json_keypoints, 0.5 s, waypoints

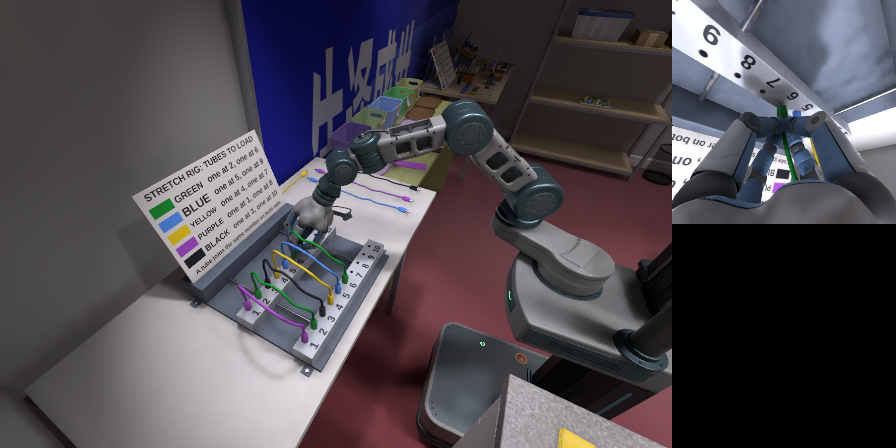R 738 202 904, 37 32 -87, 1 94 35, 1, tips 0 -9 157, 9 0 157, 0 11 159, -13 0 159. Base. Camera 384 711 1515, 31 -69 -66, -91 -42 1
{"arm": {"points": [694.0, 163.1, 1008.3, 737.9, 192.2, 899.9, 738.0, 211.9, 907.3], "thumb": [0.0, -8.7, 156.9], "index": [9.2, 0.0, 156.6], "middle": [0.0, 11.4, 159.1], "ring": [-12.8, 0.0, 158.8]}, "base": [0.0, 0.0, 0.000]}

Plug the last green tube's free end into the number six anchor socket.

{"arm": {"points": [697.3, 160.8, 980.5, 741.1, 190.2, 872.3, 741.3, 208.9, 879.3], "thumb": [0.0, 3.4, 150.4], "index": [-7.8, 0.0, 146.6], "middle": [0.0, -10.6, 145.6], "ring": [9.2, 0.0, 145.8]}, "base": [0.0, 0.1, 0.000]}
